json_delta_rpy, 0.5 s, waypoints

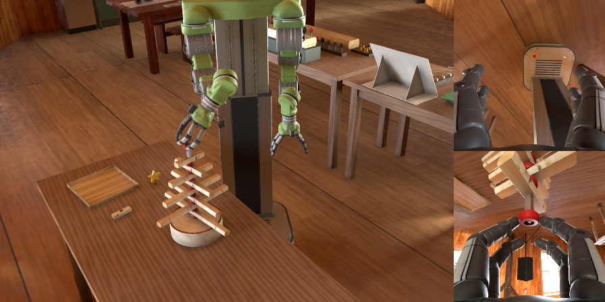R 663 -263 384, 13 -63 -77, 98 21 0, 26, tips 19 -21 147, 18 21 147, -18 15 145, -18 -16 145. L 252 173 90, 0 0 -100, 0 -100 0, 126, tips 18 74 147, 18 -74 147, -18 -74 147, -18 74 147. Base. Camera 2102 -140 1131, -88 2 -48, 5 100 -6

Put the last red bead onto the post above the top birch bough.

{"right": {"position": {"x": 0.0, "y": 0.6, "z": -34.4}, "grip": 0.08, "thumb": {"thumb_x": -1.0, "thumb_y": 4.0, "thumb_z": -1.0}, "index": {"index_x": 2.0, "index_y": -5.0, "index_z": -1.0}, "middle": {"middle_x": 0.0, "middle_y": -1.9, "middle_z": 0.0}, "ring": {"ring_x": 0.0, "ring_y": 1.7, "ring_z": 0.0}}, "left": {"position": {"x": -0.1, "y": 0.1, "z": -0.1}, "rotation": {"roll": 0.1, "pitch": 0.1, "yaw": 0.0}}, "base": {"forward": 0.1, "left": 0.1, "turn_left": 0.0}}
